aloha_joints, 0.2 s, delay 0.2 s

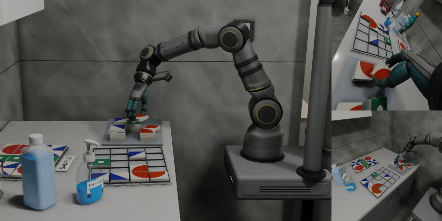R joints 6 18 -20 96 46 69 -101, 481 -61 998, -1 0 -100, 53 85 -1, 46, tips 13 10 105, 18 69 105, 3 69 105. Torso joints 518. Base. Camera 416 1590 1490, -2 -96 -27, -100 2 1
[0.099, 0.320, -0.352, 1.674, 0.806, 1.211, -1.760, 0.58, 0.013, 0.010, 0.105, 0.018, 0.069, 0.105, 0.003, 0.069, 0.105, 0.518, 0.000, 0.000, 0.000]

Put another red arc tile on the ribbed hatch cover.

[-0.217, 0.268, -0.316, 1.769, 0.708, 0.674, -1.048, 0.40, 0.013, 0.021, 0.104, 0.018, 0.062, 0.105, 0.003, 0.064, 0.104, 0.518, 0.000, 0.000, 0.000]
